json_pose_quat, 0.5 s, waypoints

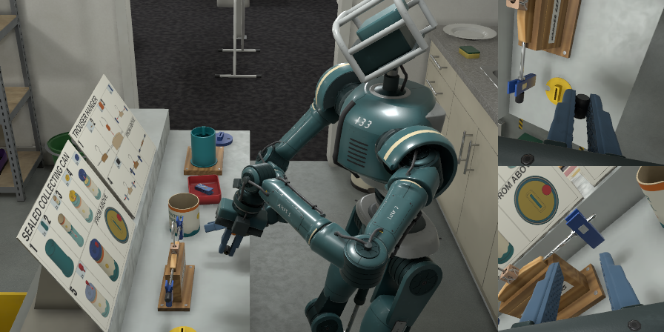R 485 -40 117, 93 -24 -28, -35 -82 -46, 40. L 486 162 191, 33 -9 -94, -91 24 -34, 14. Base. Camera 744 1344 1104, -22 -84 -49, -97 25 1
{"right": {"position": [0.485, -0.040, 0.117], "rotation": [0.073, -0.745, 0.294, -0.594], "gripper": 0.040}, "left": {"position": [0.486, 0.162, 0.191], "rotation": [0.103, -0.600, 0.781, -0.140], "gripper": 0.014}, "base": [0.000, 0.000, 0.000]}

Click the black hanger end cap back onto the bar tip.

{"right": {"position": [0.472, 0.008, 0.126], "rotation": [0.345, -0.524, 0.567, -0.534], "gripper": 0.048}, "left": {"position": [0.481, 0.046, 0.248], "rotation": [0.101, -0.598, 0.783, -0.138], "gripper": 0.000}}
